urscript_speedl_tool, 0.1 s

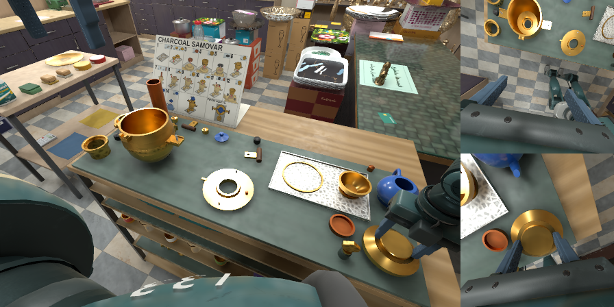R 358 448 192, 1 100 -1, 79 -1 -62, 60. L -237 85 334, 0 100 0, 92 0 -39, 110. Base. Head 23 44. Camera 521, 0 70 72, 100 0 0

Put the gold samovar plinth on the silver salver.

speedl(in_tool([0.056, -0.111, -0.174, -0.03, -0.06, 0.21]), a=5) # right
rq_move(139) # right
speedl(in_tool([0.000, 0.000, 0.000, 0.00, 0.00, 0.00]), a=5) # left
rq_move(0) # left
set_base([0.000, 0.000, 0.00])
set_head([0.00, 0.00])
